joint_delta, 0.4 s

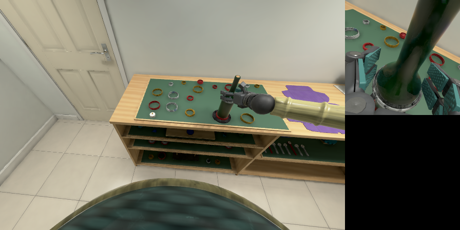R joints 111 69 55 127 21 37 81, 760 -273 199, 84 27 -46, 30 -95 0, 82. Torso joints 661. Base. Camera 129 6 688, 67 6 -74, 8 -100 0

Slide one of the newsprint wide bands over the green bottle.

R427491511485403496561499 B500500500
